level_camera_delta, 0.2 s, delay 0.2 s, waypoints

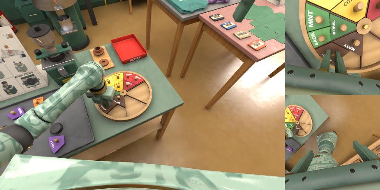R 220 112 224, 0 100 0, 100 0 -7, 110. L -171 553 296, 1 100 0, 98 -1 -19, 13. Base. Camera 1397, 0 85 53, 100 0 0

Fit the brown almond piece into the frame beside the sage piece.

R500500499500500500500 L499503500501500500487 B500500500
